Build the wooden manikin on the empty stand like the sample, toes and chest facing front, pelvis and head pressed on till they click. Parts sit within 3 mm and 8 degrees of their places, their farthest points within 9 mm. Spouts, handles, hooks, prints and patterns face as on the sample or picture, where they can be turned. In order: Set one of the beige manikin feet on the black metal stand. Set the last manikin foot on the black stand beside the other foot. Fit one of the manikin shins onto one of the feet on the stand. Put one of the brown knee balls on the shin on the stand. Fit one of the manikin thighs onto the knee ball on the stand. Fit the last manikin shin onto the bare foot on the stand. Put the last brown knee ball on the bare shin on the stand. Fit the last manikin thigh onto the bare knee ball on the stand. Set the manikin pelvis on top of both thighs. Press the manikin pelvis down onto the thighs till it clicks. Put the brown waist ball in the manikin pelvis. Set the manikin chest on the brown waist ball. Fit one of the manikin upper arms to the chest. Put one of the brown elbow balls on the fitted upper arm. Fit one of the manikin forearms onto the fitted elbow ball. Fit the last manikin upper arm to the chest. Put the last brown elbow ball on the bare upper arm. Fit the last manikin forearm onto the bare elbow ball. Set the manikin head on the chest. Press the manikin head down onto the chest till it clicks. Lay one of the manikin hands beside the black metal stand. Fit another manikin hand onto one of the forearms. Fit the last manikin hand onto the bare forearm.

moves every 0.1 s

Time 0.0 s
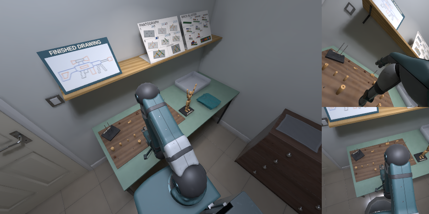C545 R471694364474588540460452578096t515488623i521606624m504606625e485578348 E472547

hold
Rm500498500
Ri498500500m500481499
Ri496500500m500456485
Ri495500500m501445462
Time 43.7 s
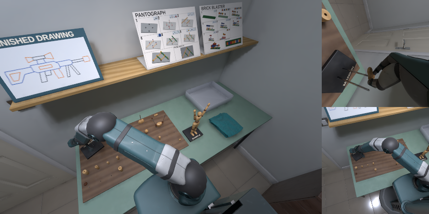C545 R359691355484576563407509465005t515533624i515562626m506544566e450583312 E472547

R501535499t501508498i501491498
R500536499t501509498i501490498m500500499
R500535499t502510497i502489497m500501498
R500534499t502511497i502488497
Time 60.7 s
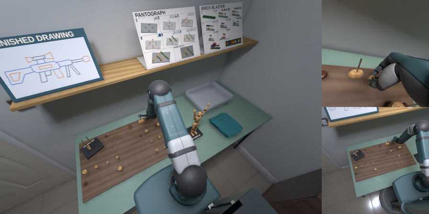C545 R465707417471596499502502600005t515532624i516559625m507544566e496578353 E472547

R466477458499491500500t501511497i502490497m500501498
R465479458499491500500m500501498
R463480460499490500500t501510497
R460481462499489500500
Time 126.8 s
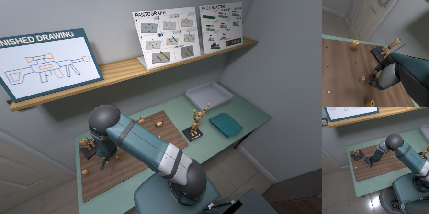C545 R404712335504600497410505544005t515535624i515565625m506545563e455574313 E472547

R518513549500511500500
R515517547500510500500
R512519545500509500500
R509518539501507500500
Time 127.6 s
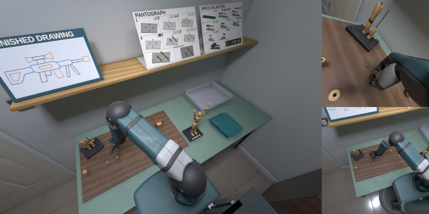C545 R411723361504600497421505560005t515535624i515565625m506545563e459586329 E472547

hold
hold
R502505499501499500500
R503509498
R502510498
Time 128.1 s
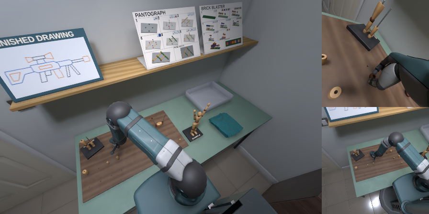C545 R412724361504600498420505560005t515535624i515565625m506545563e458588330 E472547

R501509499500499500500
hold
hold
R500500500500500500500
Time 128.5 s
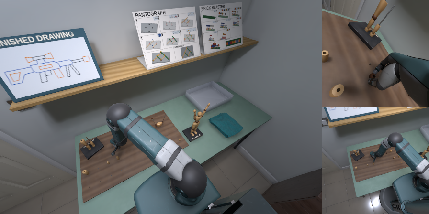C545 R412727360504600498420505559005t515535624i515565625m506545563e458590330 E472547

hold
Rt501506498i501494498
Rt500502500i500498500
Rt500499500i500501500
Rt500497500i500503500
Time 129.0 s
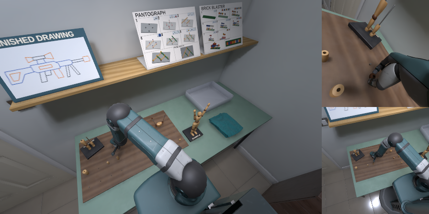C545 R412727360504600498420505559007t515533624i515567625m506545563e458590330 E472547

Rt500495500i500505500
Ri500504500
Rt500494500i500501500m500499504
Rt500494500m500498507
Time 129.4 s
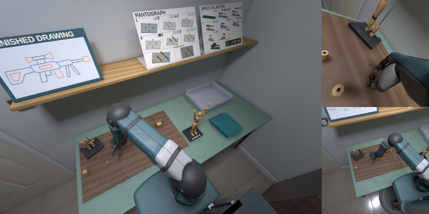C545 R412727360504600498420505559015t515527624i515570625m506544565e458590330 E472547

Rm500498508
Rm500500506
R501499501m500501504
R504494506500502500500m500500502
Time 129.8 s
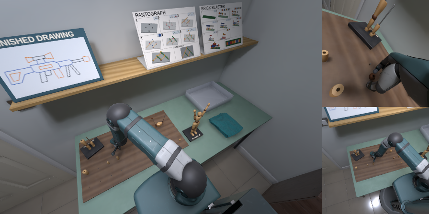C545 R412727361505600498420505559017t515524624i515570625m506543572e458589330 E472547

R508490511500504501500m500500502
R508490511498507503500i500501500
R507494507496510505500
R504497503495512506500
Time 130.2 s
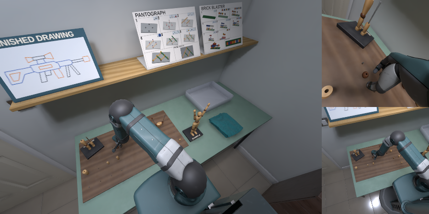C545 R415723364499600494427503569018t515524624i515571625m506543574e461587332 E472547

R503498501495513507500
R503499501495514508500
R503499500494514508500i500499500
R502499500494513508500
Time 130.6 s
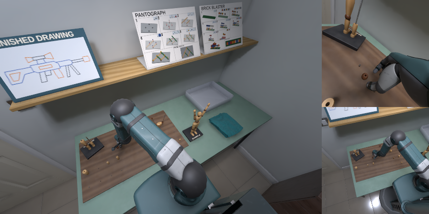C545 R415722364486598487442502582018t515524624i516571625m506543574e461586333 E472547

R502499500495512508500
R503500500496510506500
R502500500497508505500
hold
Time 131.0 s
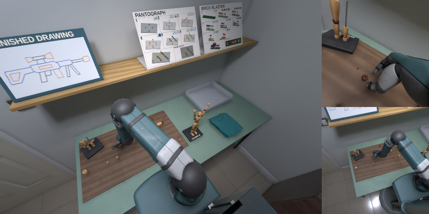C545 R416722364475596485454502589018t515524624i516570625m506543574e462587334 E472547

hold
hold
R495505497500499500500
R491510494499498500500
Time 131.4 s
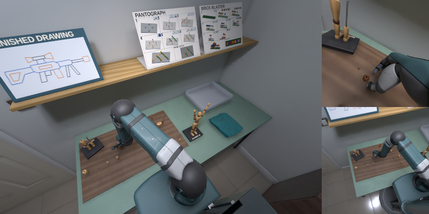C545 R414724363475596484453502588018t515524624i516570625m506543574e461588333 E472547

R491512493499498500500
R493510495500498500500
R496506497
hold
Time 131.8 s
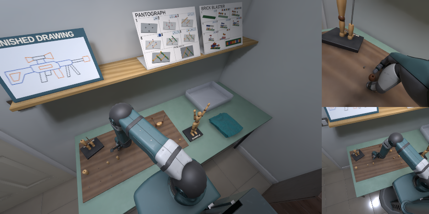C545 R412727361476596483451503587017t515524624i516570625m506543574e459592332 E472547

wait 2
Rt500504500i500497500
hold
Ri500496500
Rt500503500i500496500
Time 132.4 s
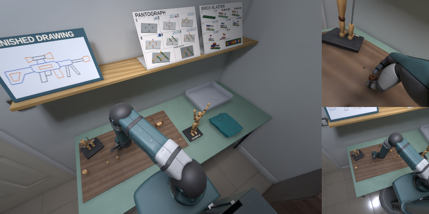C545 R412727361476596484451503587013t515528624i516568625m506543574e459592332 E472547

Rt500503500
Ri500496500
Rt500503500i500496500
Ri500496500
Rt500503500i500497500
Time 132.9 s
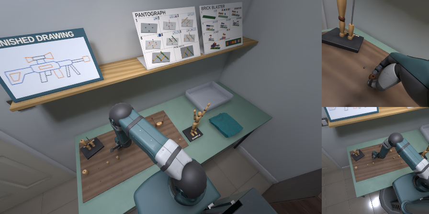C545 R412727361476596484451503587008t515531624i516564626m506543574e459592332 E472547

Rt500502500i500497499
R500501499t500505499i501493498m500500498
Rt500509497i501490496m500500497
R499495500i501491497m500500497
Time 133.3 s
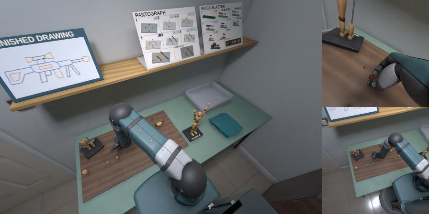C545 R412727361476596483451503587006t515531624i515562625m506543572e459592332 E472547

R499485500t501508498i501492498m500500497
R492476501500499500500t501505499i501495499m500500497
R481470502500498500500t501504499i501496499m500500497
R471467503500497500500m500500497
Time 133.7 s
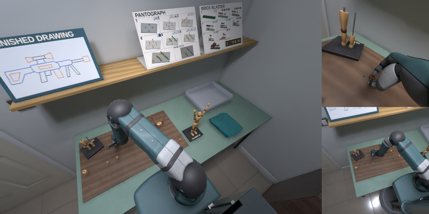C545 R407716362476596483449503586007t515531624i516562625m507544568e460585330 E472547

R465464504500496500500i500496499m500501498
R462462504500496500500
R461462504500496500500
R461463504500496500500
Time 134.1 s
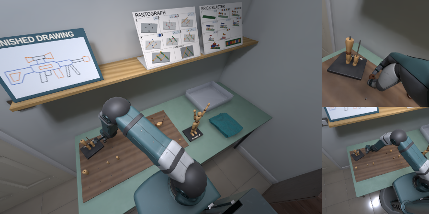C545 R391701363477596482445503583007t515531624i515563625m507544567e460577325 E472547

R461463504500497500500
R461464504500497500500
R462468503500497500500
R465474503500497501500
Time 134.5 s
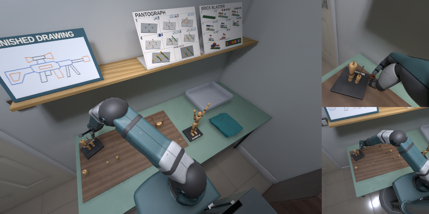C545 R374686365478596481441503581007t515531624i515563625m507544567e459574321 E472547

R470483503500498501500
R480491502
R491497501
R498499500
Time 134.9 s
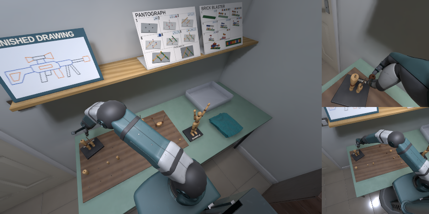C545 R367683366478596480440503580007t515531624i515563625m507544567e457577320 E472547

hold
hold
R496501496499500500500
R493503493498500499500
R494505493498500499500
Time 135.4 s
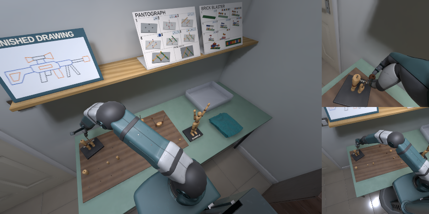C545 R366683364479595479440504580007t515531624i515563625m507544567e456578320 E472547

R496506496
R498505498499500500500
R499504499
R500503500
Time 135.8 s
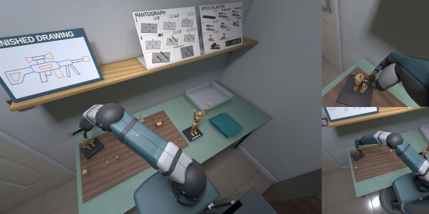C545 R365686363479595478440506580007t515531624i515563625m507544567e455580319 E472547

R500503500
R501503500
R501503500
R500503501
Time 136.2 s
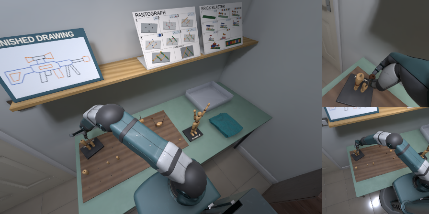C545 R365687363479595478440505580007t515531624i515563625m507544567e455580320 E472547

hold
R500501500
hold
hold
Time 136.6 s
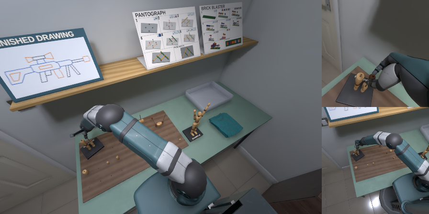C545 R365688363479595478440505580007t515531624i515563625m507544567e455581320 E472547

hold
R500508500t499504499
R501517500499501500500
R500524500
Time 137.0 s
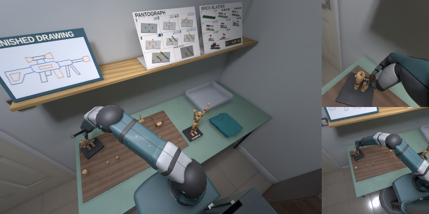C545 R365691363479595477440506580007t515531624i515563625m507544567e454583320 E472547

R500527500500500500500
R501528500
R501527500
R500522501
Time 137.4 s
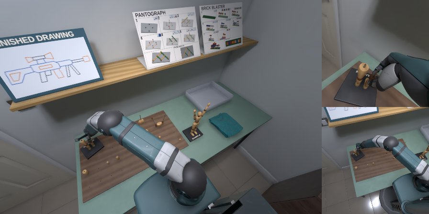C545 R365702363479595477440506580007t514531624i515563625m507544567e452592322 E472547

R500516500t501504499
R501508500
hold
hold
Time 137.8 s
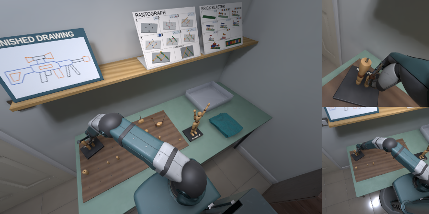C545 R365707363479595477440506580007t515531624i515563625m507544567e451595322 E472547

hold
Rt500503499i500497499
Rt500501500i500499500
Rt500499500i500501500
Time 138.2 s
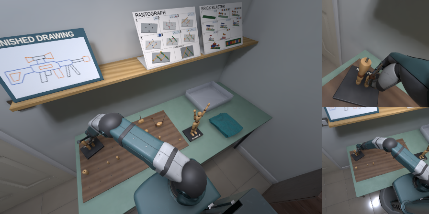C545 R365707363479595477440506580008t515531624i515563625m507544567e451595322 E472547

Rt500497500i500503500
Rt500495500i500505500
Rt500491500i500509500m500499503
Rm500498504
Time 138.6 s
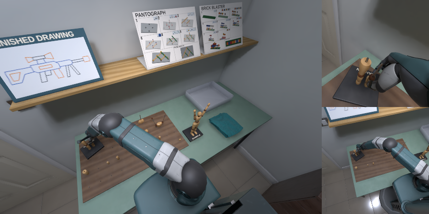C545 R365707363479595477440506580013t515527624i515567625m507544567e451595322 E472547

Rm500499504
Rm500500505
hold
hold
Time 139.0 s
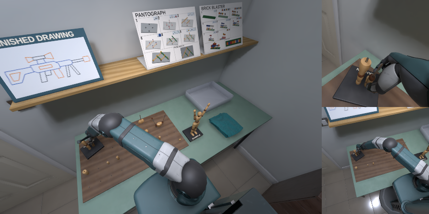C545 R365707363479595477440506580022t515521624i515573625m507543573e451595322 E472547

hold
R501499501
R506494505500501500500
R513488508500502500500
R523485498500502501500
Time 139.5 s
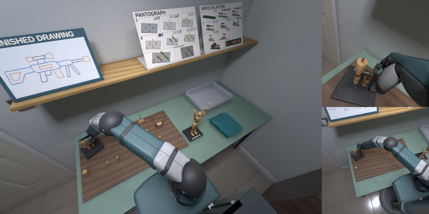C545 R367704365479595478442506581022t515521624i515573625m507543574e453592323 E472547

R530487484
R533491469500500501500
R530496459499498502500
R522502453499497502500
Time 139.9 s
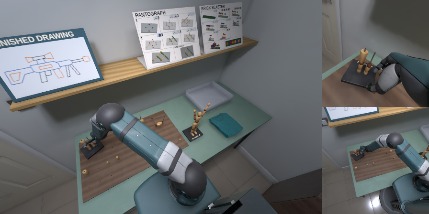C545 R379700356476595478442504581022t515521624i515573625m507543574e456578319 E472547

R512509449499496503500
R500516449499495504500
R491520450499494504500
R485523454498494504500
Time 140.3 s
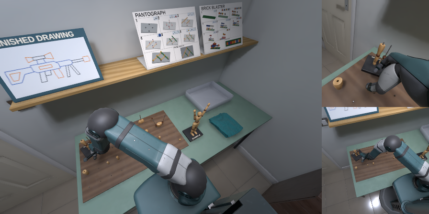C545 R382706333472593475436502577022t515521624i515573625m507543574e452578311 E472547

R482523459498495504500
R484519466498496503500
R488514475499497503500
R494508486
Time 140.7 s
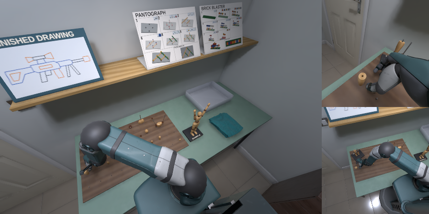C545 R375714318470591471431500572022t515521624i515573625m507543574e446587305 E472547

R497502495
hold
hold
R497505496500499500500
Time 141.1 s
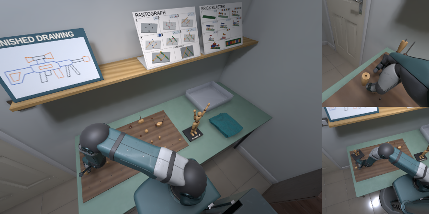C545 R374715317469591471431500572022t515521624i515573625m507543574e445588304 E472547

R493510492500498500500
R491512491500498500500
R492510492500498500500
hold
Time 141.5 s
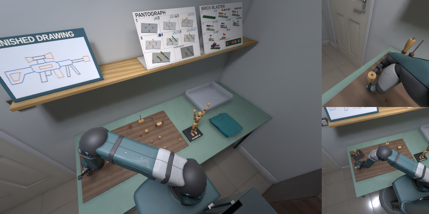C545 R371719314470591470429500570022t515521624i515573625m507543574e444592302 E472547

R499501499
R500500500
hold
Rt501505500i500495500
hold
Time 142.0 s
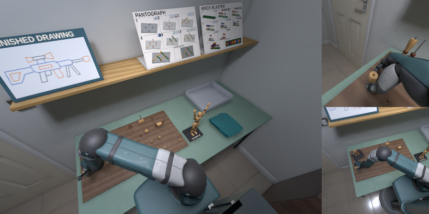C545 R371720313470591470428500570021t515522624i515572625m507543574e443593302 E472547

Ri500495500
Rt500503500i500495500
Rt500503500i500495500
Rt500503500i500495500
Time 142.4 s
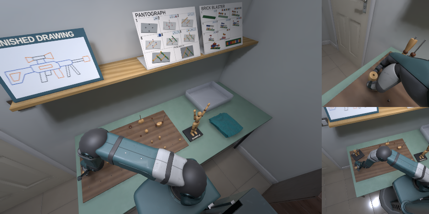C545 R371720313470591470428500570013t515527624i515566626m507543574e443593302 E472547

Rt500501500i500499500
Rt500502500i500496499
Rt500506499i501492498m500500497
Rt501510498i502490497
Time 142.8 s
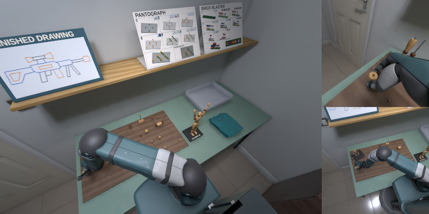C545 R371720313470591470428500570012t515527624i515564625m507543572e443593302 E472547

R500498500m500500497
R500490500t501511497i501490497m500500497
R500481502m500500497
R500475508500502500500m500500497
